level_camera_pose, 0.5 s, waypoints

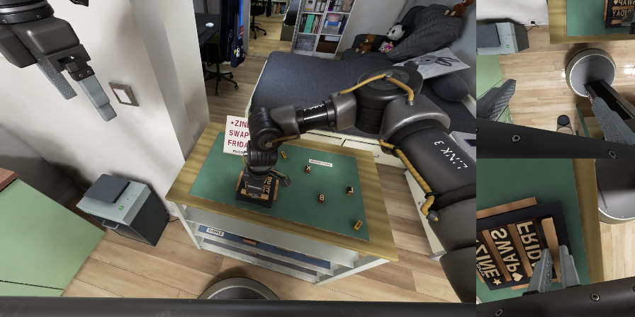R 59 580 328, -1 100 0, -27 0 -96, 12. L -266 188 286, 0 100 0, 85 0 -53, 110. Camera 637, 0 77 64, 100 0 0
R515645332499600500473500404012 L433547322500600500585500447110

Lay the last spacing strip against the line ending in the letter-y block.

R515648332492600502473499404000 L434547322500600500585500447110
